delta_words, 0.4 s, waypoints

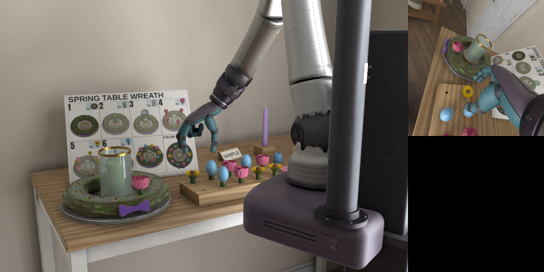R -18 330 1232, -1 100 0, -100 -1 -4, 63, tips 15 8 124, 24 86 125, 6 86 125, -10 40 66, -21 40 59. Base. Camera 1273, 0 23 97, 100 1 0

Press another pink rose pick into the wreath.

R right 87 down 22 away 69 cw 26t500499500i501500500m501500500r500500500l500499501
